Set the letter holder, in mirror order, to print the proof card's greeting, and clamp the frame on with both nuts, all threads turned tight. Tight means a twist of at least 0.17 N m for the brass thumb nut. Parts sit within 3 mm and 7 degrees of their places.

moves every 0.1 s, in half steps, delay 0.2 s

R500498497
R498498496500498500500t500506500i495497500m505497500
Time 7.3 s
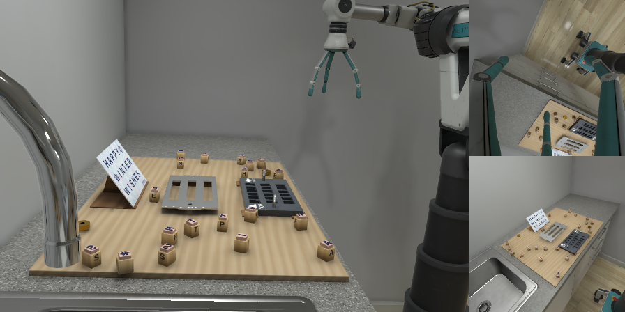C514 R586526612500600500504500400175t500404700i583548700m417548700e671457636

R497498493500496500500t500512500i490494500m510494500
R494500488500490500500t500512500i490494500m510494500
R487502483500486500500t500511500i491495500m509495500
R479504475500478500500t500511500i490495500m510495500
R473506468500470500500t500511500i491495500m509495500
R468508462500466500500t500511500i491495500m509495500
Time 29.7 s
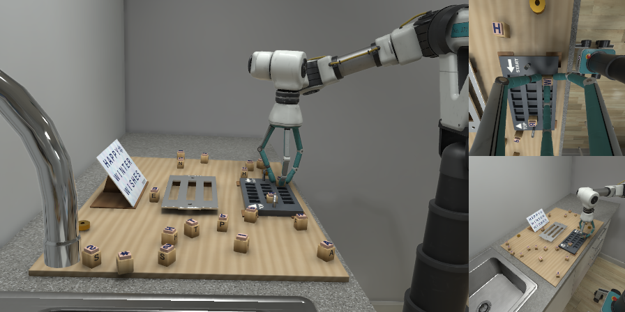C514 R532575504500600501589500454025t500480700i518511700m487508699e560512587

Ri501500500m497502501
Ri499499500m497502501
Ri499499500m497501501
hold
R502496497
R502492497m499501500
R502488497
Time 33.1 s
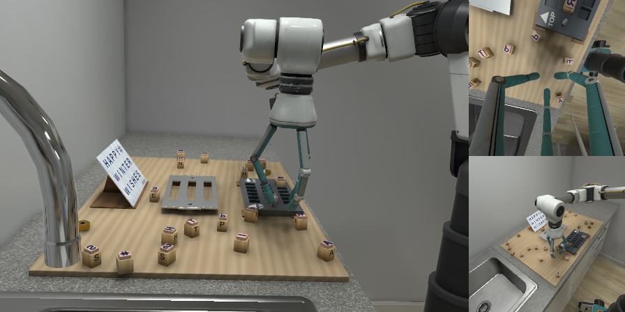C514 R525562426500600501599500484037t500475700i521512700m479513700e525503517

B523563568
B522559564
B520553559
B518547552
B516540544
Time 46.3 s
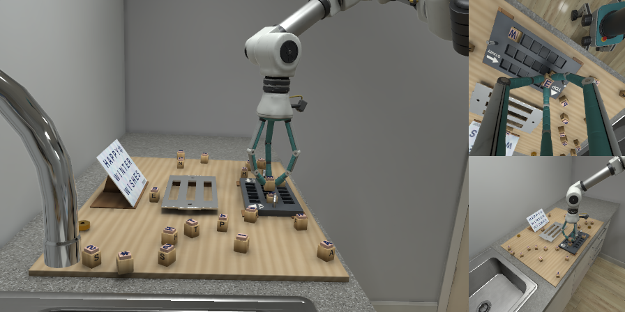C514 R522567477501600500506500400019t500487698i516508699m484508699e582444520

hold
R506498502
R510500510499500502500
R514504515
R514510515497498500500
R510518510
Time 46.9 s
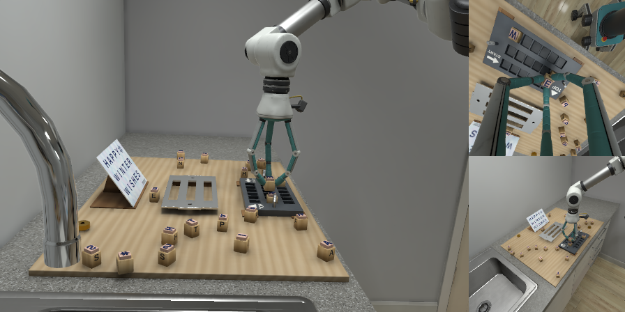C514 R522567477500600500506500400020t500487698i516508699m484508699e582444521

R504522505m516497495
R502524501
R501524498
R502520497
R502518497
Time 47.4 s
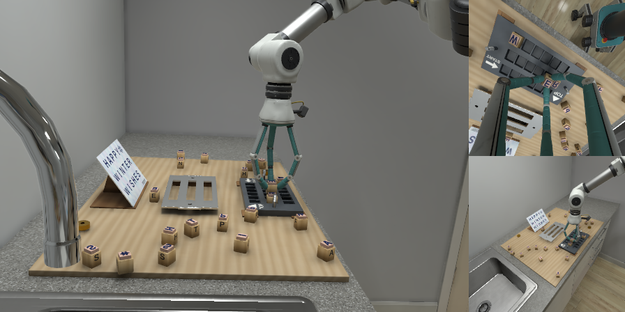C514 R524571480500600499507499400020t500487698i516508699m484508699e583445521

R501512498
R501508498
Ri484495495
R502502497
hold
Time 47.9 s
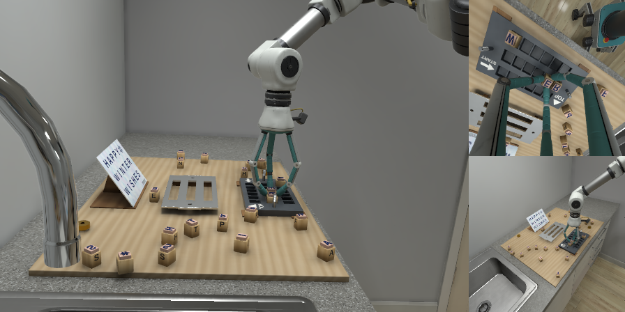C514 R524574480500600499507499400020t500487698i516508699m484508699e581446521

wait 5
R504498498
hold
hold
Rt500502500i492497498m508498498
Rt500499500i500499500m501500500
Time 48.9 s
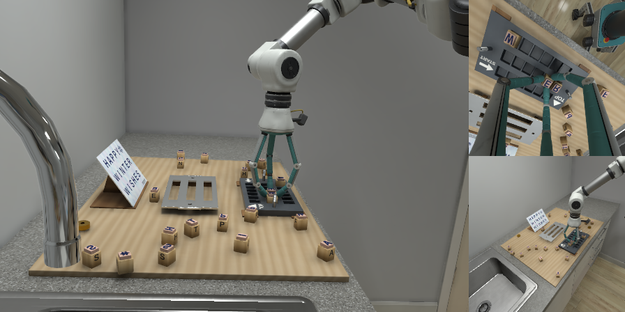C514 R524575480500600499507499400020t500487698i515508699m484508699e581446521

Ri501500500m500501500
Rt500499500i501501500m499501500
Rt500498500i502501500m499501500
Rt500497500i502502500m499502500
Ri501501500m499502500
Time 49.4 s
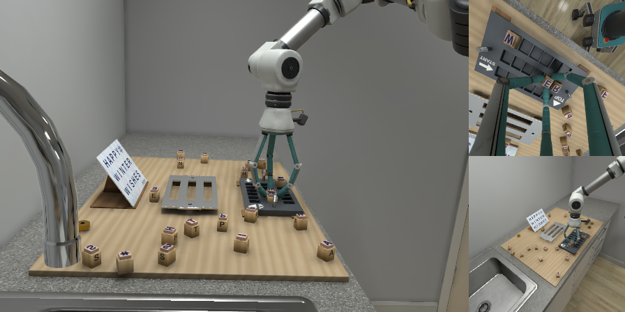C514 R524575480500600499507499400023t500486698i517509699m481508699e581446521

hold
hold
Rt500498500
Rt500497501i501500500m501500500
R502496497t500497501
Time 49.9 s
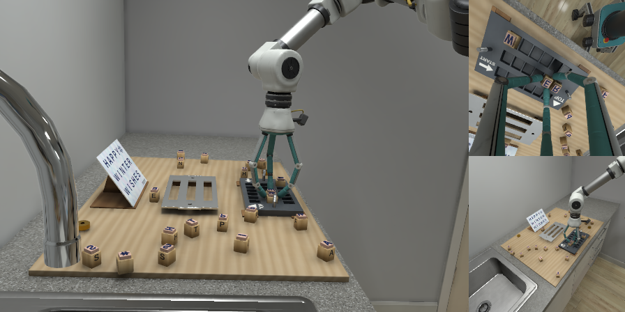C514 R524575480500600499507499400028t500483698i519510699m480510699e581446521

R502492497t500498501i501501500
R501486498
R501480498t500496500i502502500m498502500
R501472498e515498503
R499466494t500497500e515500503
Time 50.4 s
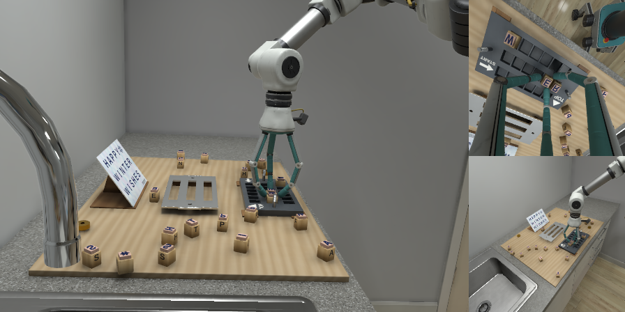C514 R524574480500600499507499400031t500479699i520511700m481510699e581445521

R497466490500496500500
R489472482500488500500
R475482467502476501500
R456490448502462501500
R437496427502448501500
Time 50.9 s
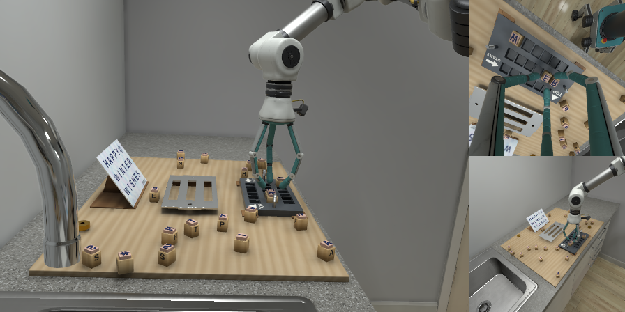C514 R523568478500600499511499401037t500475699i521512700m479512700e583444521

R421498411500434500500e403560484
R412498397500424500500
R405498389502420501500
R405498386502418501500
R405498386502418501500
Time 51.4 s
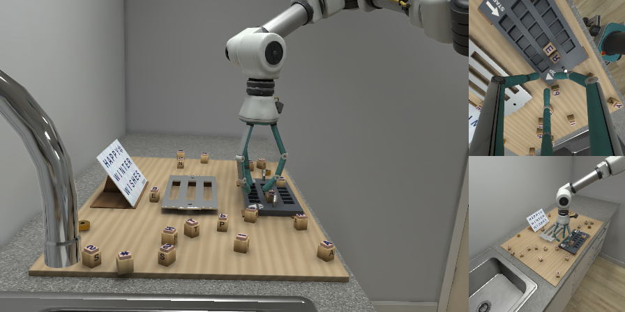C514 R510567465501600499546499411037t500475699i521512700m478512700e568452518

R407498390500418503500
R415498399500426503500
R427502413500436503500
R445504433500450503500
R462506453502464501500
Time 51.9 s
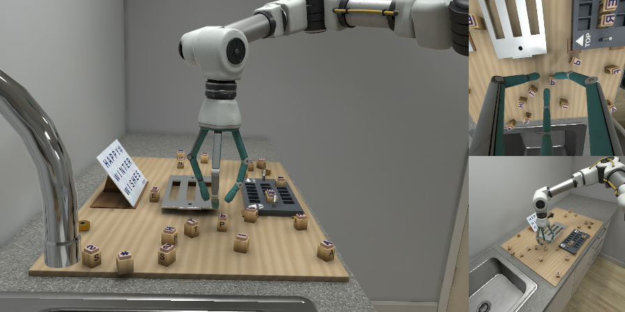C514 R489568440500600500589500455037t500475699i521512700m478512700e542471505

R478504472500478500500
hold
R499500494499496502500
hold
hold
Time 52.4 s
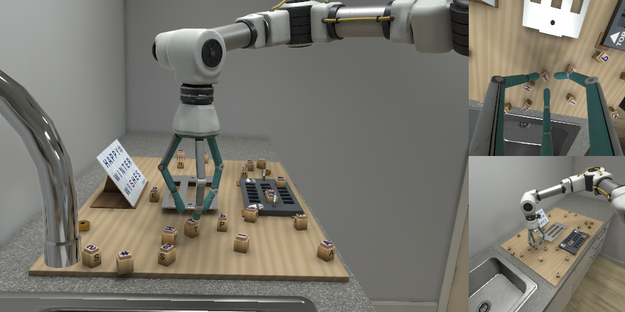C514 R482569432501600501597500475037t500475699i521512700m478512700e537476499

hold
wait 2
R503496502
hold
R503496502
hold
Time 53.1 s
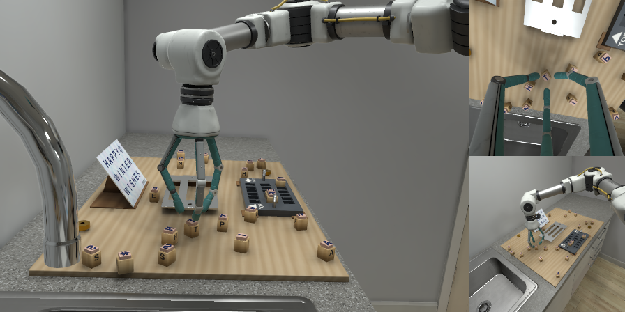C514 R482569432500600500597500475037t500475699i521512700m478512700e537476499

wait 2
R504504501
R504510501
R503520502
R502526501
R502528501
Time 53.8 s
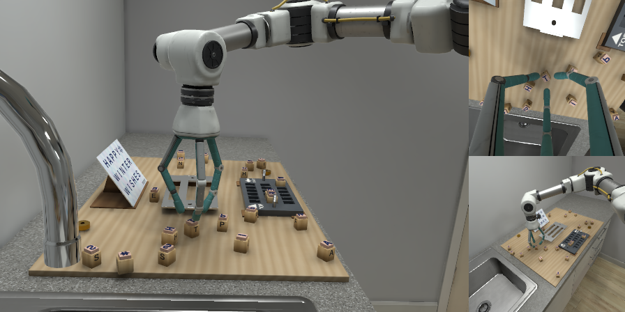C514 R482570433500600500597500475037t500475699i521512700m478512700e537476500

R503524500t500502500i497498500m503499500
R504518501t500508500i495497500m504498500
R504512498t500509500m504497500
Rt500504500i495497500m504497500
Ri499499500m501499500
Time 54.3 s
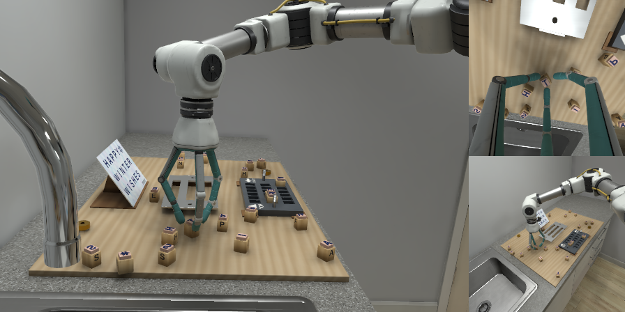C514 R482576433500600500597500475028t500481699i518510700m481511700e536477499

R503500500t500504499i495497498m507495498
Rt500509497i490495496m512493496
Rt500511496i488493495m514491494
Ri492495497m513490495
Rt500509497m512489495
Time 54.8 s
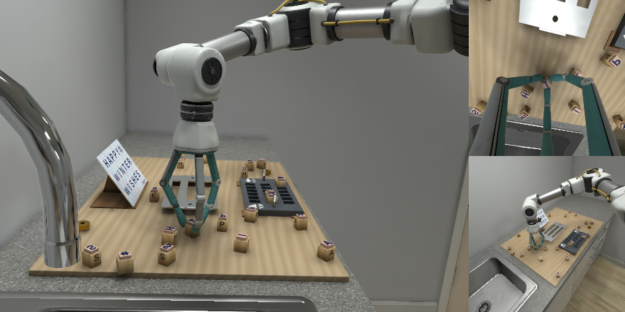C514 R482577433500600500597500475020t500484699i511506698m484511699e536477499

Rt500507498i495497498m509490496
Rt500506499i497499499m507491497
hold
hold
R503492500
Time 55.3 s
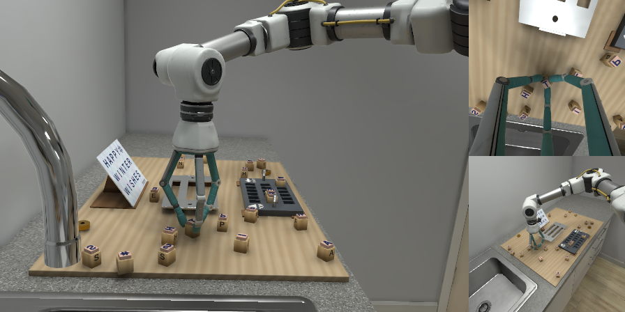C514 R482577433500600500597500475020t500483699i511506697m484511699e536478499

R503484500
R504472501
R508460503500498500500t500508498i496498499m508490497
R515454513500494500500
R524452528500488500500t500508497m509490496
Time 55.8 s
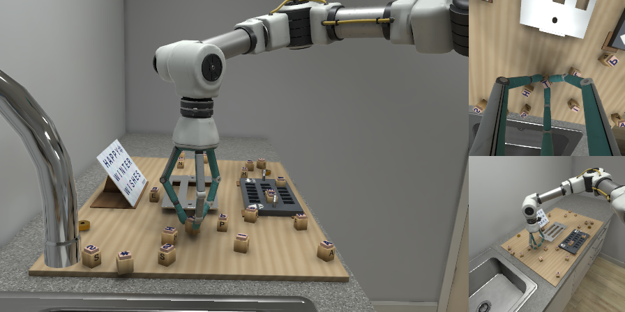C514 R482573433500600500597500475020t500483699i511506697m483511699e537476499

R540458547500480500500i496498498m510490496
R555464564500470500500i495498498e561450552
R571476583501462498500m510489495
R580486598501456498500t500509498
R588492606501454498500i495497498m511489495
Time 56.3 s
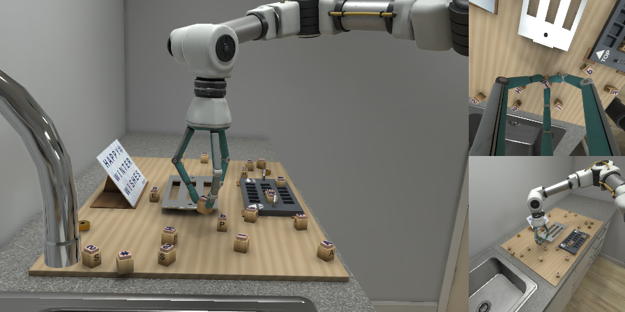C514 R488566441499600500599501488019t500483699i510506697m483510699e543470505

R591496610498452499500e608426551
R593496610498452499500t500510497e612434547
R591496610498450499500i495497498m512488495e614444541
R588496606500452500500e613450532
R585498601500454500500i495496498e607460526
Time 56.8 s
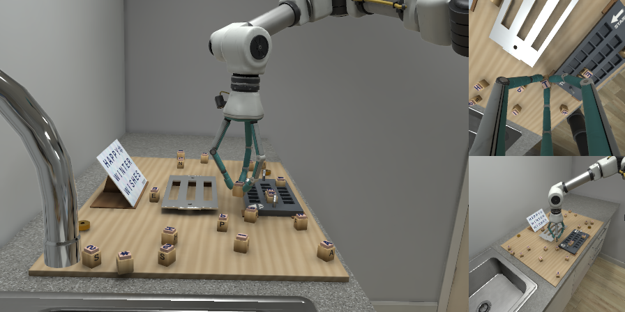C514 R507565466500600500597500525019t500483699i510506697m483510699e568453518

R574500588501460498500e594474521
R562504572501466498500e575482515
R544506552501476498500
R530506534501484498500
R517504517
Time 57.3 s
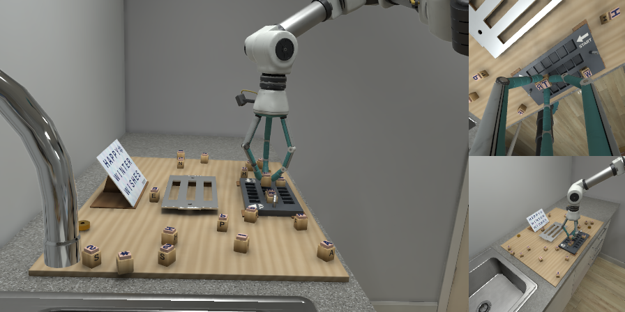C514 R522566484500600500586500550019t500483699i510506697m483510699e588446523

R507502507500496500500
hold
R501498498
Ri495497499
hold
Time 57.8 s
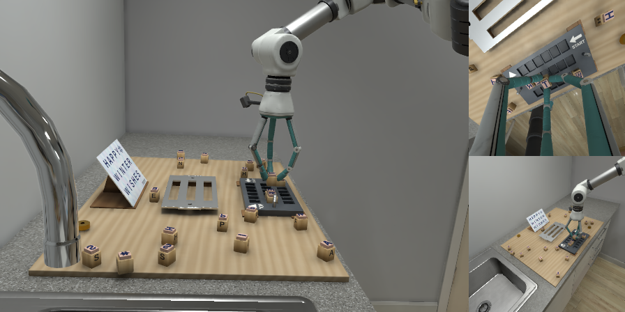C514 R524567486500600500584500554019t500483699i510506697m483510699e590445523

hold
hold
R499498494
hold
hold
R500498497
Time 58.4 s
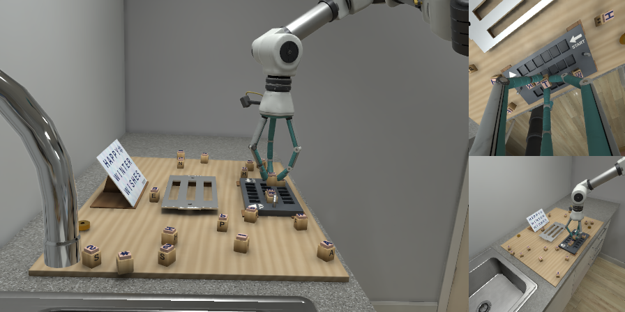C514 R524566486500600500584500554019t500483699i510506698m483510699e590445523

hold
hold
R498504499500498500500i496497498m512487495
R497510500499496502500
R497518500
R497522500500496503500
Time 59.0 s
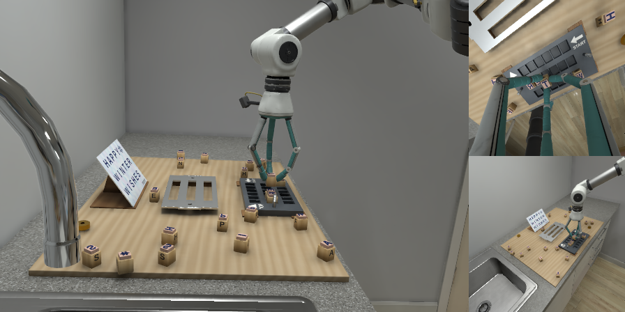C514 R523567486500600500584500554019t500483699i510506697m483510699e589446523

R500526500
R501526498
R501522498
R501518498i497498499m511488496
R501514498
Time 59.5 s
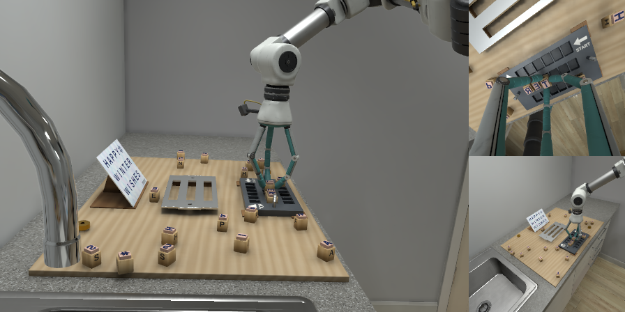C514 R523573486499600500583501556019t500483699i510506697m483510699e587448523

hold
R500504497t499511496m512488495
hold
hold
hold
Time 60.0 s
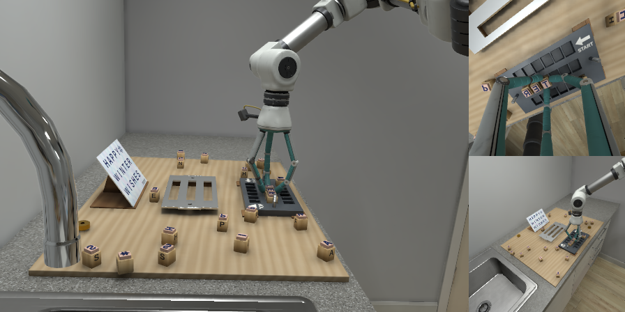C514 R523575486499600500583501556019t500484699i510506698m482510699e586448523

Rt499507498i498498499m509491496
Rt500502499i499499500m503497499
Rt500499500i501500500m499500500
Rt500499500i501501500m499500500
Rt500499500i502501500m498500500
Rt500498500i502501500m498501500
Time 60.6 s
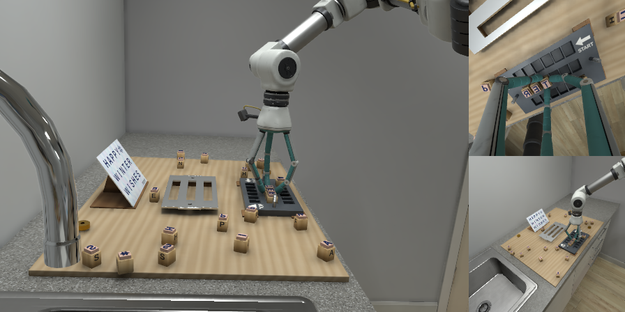C514 R523575486499600500583501556022t500482699i511507698m481511699e585448523

R502498497i502501500
Rm499500500
Rt500499500i504502501m501499500
Rt500498501i505503501
Ri505502501
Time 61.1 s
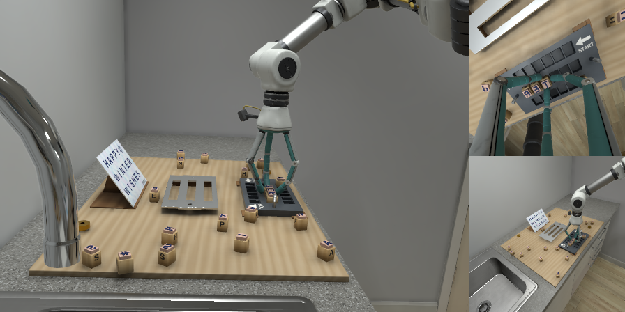C514 R523575486499600500583501556027t500480699i513508698m479512700e585448523

R501496498i503501501
R501494498
R501490498
R501484498t500497500i502502500m498501500
R502472497
